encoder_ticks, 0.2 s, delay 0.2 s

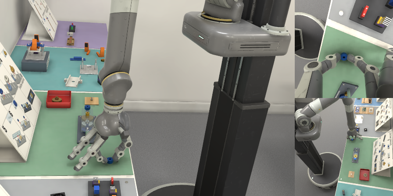R joints -21 64 -1 113 11 4 1, 461 147 786, 0 0 -100, 99 13 0, 16, tips 0 -21 175, 30 118 163, 0 19 177, -30 120 161. Torso joints 935. Camera 749 1143 1502, -33 -84 -43, -94 33 10
1812,2779,2040,3329,2171,2088,2055,16,0,-21,175,30,118,163,0,19,177,-30,120,161,935

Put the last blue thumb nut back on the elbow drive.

1814,2734,2038,3358,2143,2107,2028,1,0,-11,172,30,107,171,0,3,172,-30,108,170,935
